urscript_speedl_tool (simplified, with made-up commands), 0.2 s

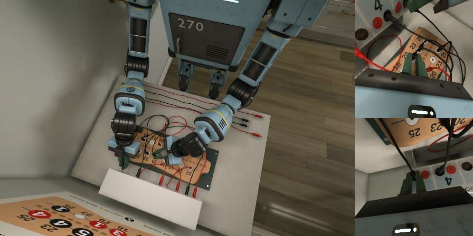R -256 723 52, -21 74 -64, 95 0 -31, 11. L -126 757 92, -75 65 -10, -13 0 99, 11. Base. Camera 836, -4 94 33, 100 5 0

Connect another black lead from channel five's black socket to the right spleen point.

right: speedl(in_tool([-0.009, -0.002, 0.008, 0.00, 0.00, 0.00]), a=5)
right: rq_move(255)
left: speedl(in_tool([0.000, 0.000, 0.000, 0.00, 0.00, 0.00]), a=5)
left: rq_move(254)
set_base([0.000, 0.000, 0.00])
